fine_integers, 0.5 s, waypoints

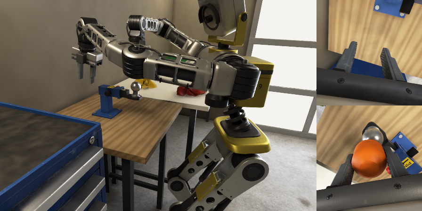R 371 -131 219, -1 -1 -100, 84 55 -1, 54. L 574 -57 205, 17 -15 -97, -92 32 -21, 45. Base. Camera 282 782 426, -1 -93 -37, -100 0 4
37067,-13137,21871,-14927,-27619,110,5400,57411,-5747,20484,-17668,25094,-3451,4498,0,0,0

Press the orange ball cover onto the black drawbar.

37312,-11660,20443,-14804,-27733,-11,4427,57397,-5752,20479,-17666,25097,-3457,4498,-10,-3,0
